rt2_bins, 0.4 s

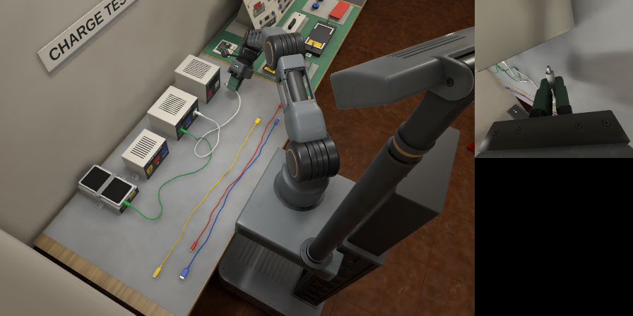R 461 -314 58, 10 61 -79, -12 -78 -62, 9. Base. Camera 41 520 1050, 22 -48 -85, -88 -47 4

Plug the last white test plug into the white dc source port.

0 143 130 122 139 125 154 254 128 128 128
